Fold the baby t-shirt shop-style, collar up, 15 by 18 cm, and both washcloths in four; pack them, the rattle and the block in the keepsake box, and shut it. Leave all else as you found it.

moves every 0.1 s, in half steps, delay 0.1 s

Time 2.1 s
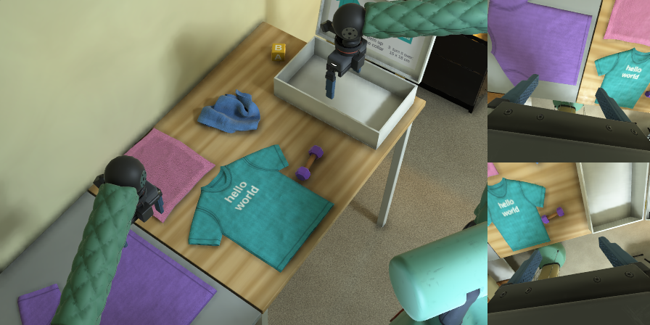C555 R555829551500600500565500576110e678755522 L428840450500600500565500576110e410802326

R501456498e483452506 L499456497e500462511
R501458496e483454506 L501458496e499464508
R500466496e482458508 L501468496e499468508
R500478496e482470508 L501480496e498482510
Le499494508
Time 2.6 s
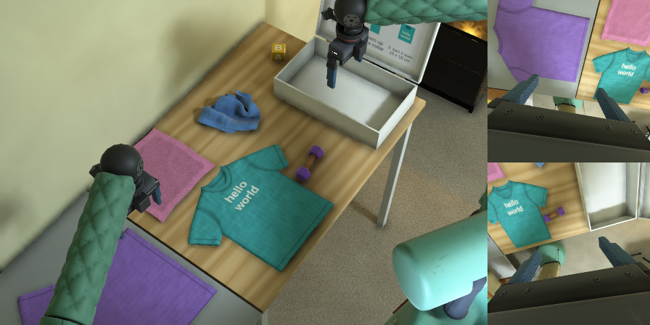C555 R555819551500600500565500576110e678745522 L427831450500600500565500576110e410793325

hold
hold
hold
hold
hold
R503496497
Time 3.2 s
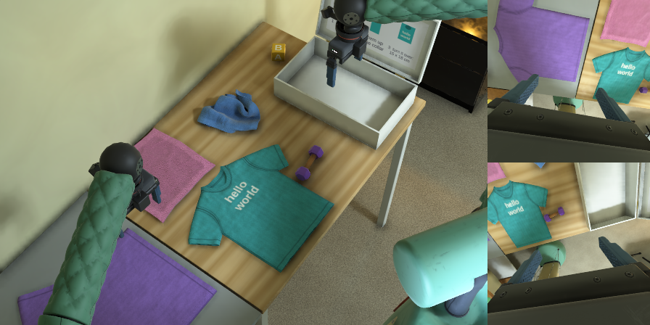C555 R555819551500600500565500576110e678745522 L428831450500600500565500576110e410793325

R504496500
R508496501
R512496503500502500500
R516496504499502502500
R517498505499502502500
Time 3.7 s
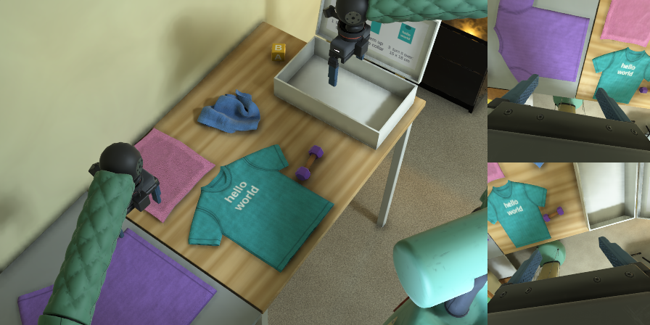C555 R557820552500600500566500575110e681747522 L428831450500600500565500576110e410792325

R521498506e502504501
R523500507499502502500e500502500
R524498509499502502500
R528500511497502501500
R532502511497504501500
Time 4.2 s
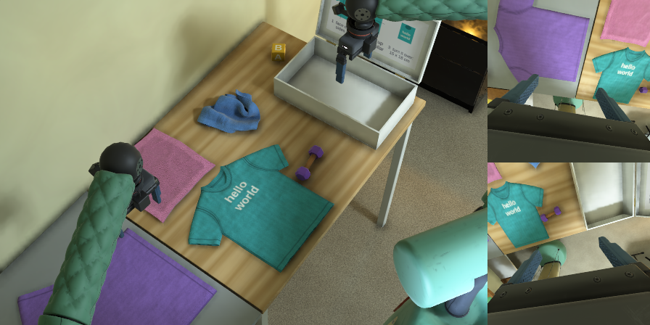C555 R563820555498600498567503574110e686751521 L428831450500600500565500576110e410793325

R534506511499504504500e515518500
R534506511499502504500e515516500
R534508511497502503500e514520501
R537510510497502503500e516526502
R537514510497502503500e518532503
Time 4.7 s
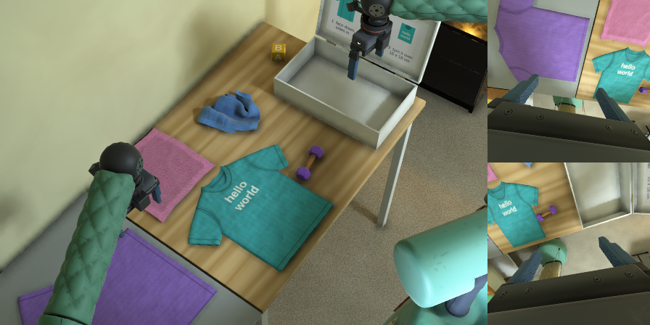C555 R571823559495600495569507572110e695759520 L428831450500600500565500576110e410793325

R535516509495502502500e518532503
R534520507494502504500e517538505
R534522507494500504500e517540505
R533524504494500504500e516538504
R529528503494500504500e515544506
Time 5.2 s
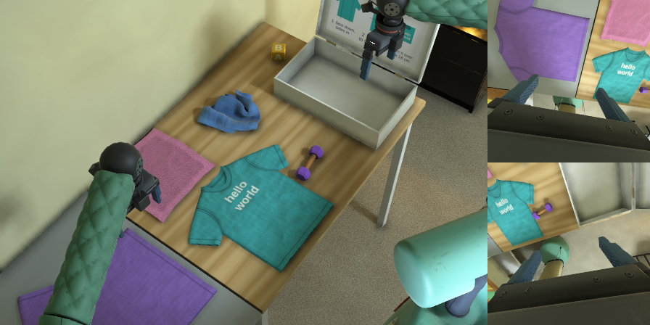C555 R580829562491599490569513571110e704772519 L428831450500600500565500576110e410793325

R525530501494498504500e512548507
R520532499493496506500e510550508
R517534496491496505500e506556511
R512534492492496503500e503560514
R506538490493494506500e500570515
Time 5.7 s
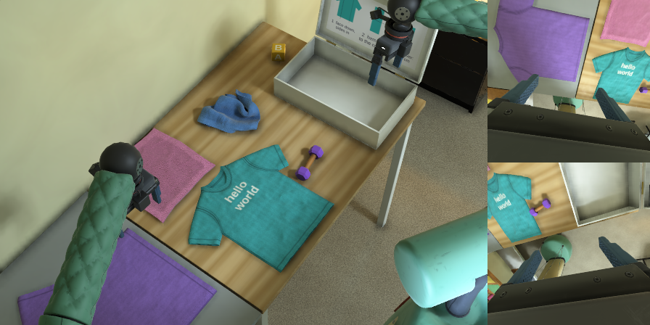C555 R585838563487598483566521572110e709785520 L428831450500600500565500576110e410793325

R500540489493492506500e496586520
R492540486491492505500e491596524
R486540486491490505500e483602528
R479540483493488506500e479612531
R473536481493488506500e471612530
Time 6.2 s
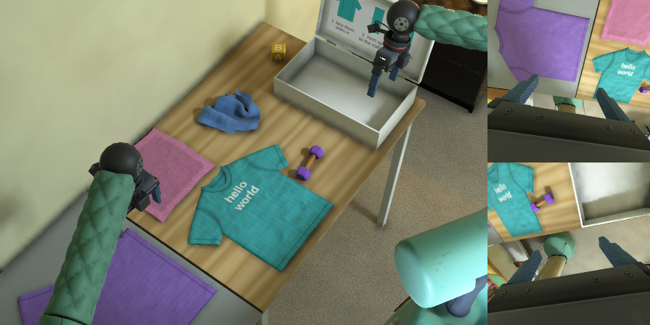C555 R583850561483595475560530575110e708801523 L428831450500600500565500576110e410793325

R466536476493486506500e463610533
R463536475493484506500e458600531
R454532474493484506500e453590531
R449528471494484504500e445586532
R445524470496482505500e440578532
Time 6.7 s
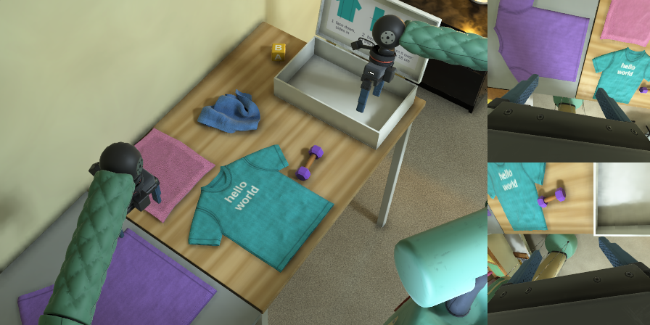C555 R571860554482592466546538580110e699821529 L428831450500600500565500576110e410793325

R440522466496480505500e434572532
R438518465499480504500e429564532
R435514462499480504500e423558532
R434512461499478504500e423550532
R434508461499478504500e421538531
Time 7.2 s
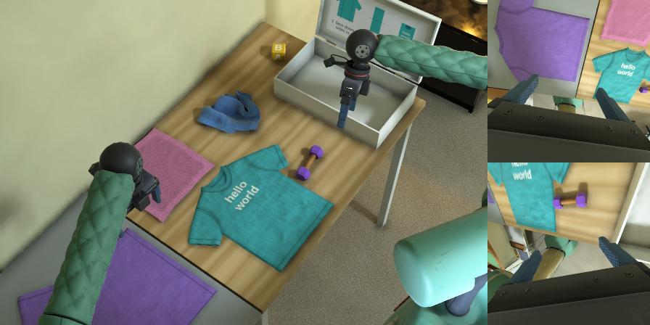C555 R556866546486591461531542586110e684834537 L428831450500600500565500576110e410793325

R432502460501478503500e417534530
R431500458503476503500e411530530
R432498459503476503500e412522528
R432496460505476504500e410516527
R430492464507474505500e411510525
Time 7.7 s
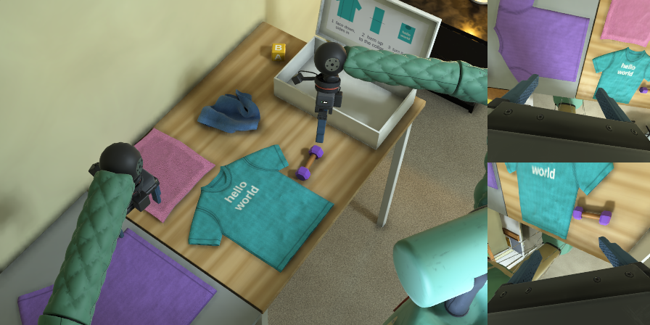C555 R538867537492591460510541591110e664839543 L427831450500600500565500576110e410792325

R431492467507472505500e407504524
R432490471507472505500e410500521
R432492476509472506500e411494519
R431490477510472508500e412488517
R433488480512472509500e417484515
